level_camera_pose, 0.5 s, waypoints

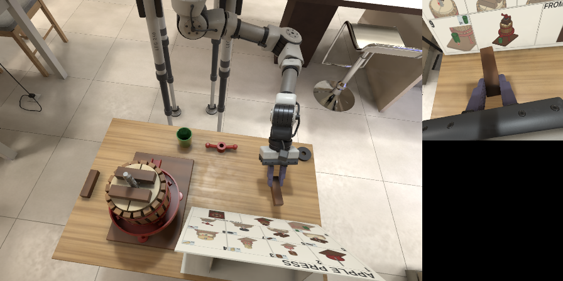R 240 695 250, 2 77 -64, -100 0 -4, 25. Base. Camera 1504, 4 86 50, 100 -4 0
R560674312502577436400500496025 B500500500

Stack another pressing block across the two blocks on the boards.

R523646308498577436400500504000
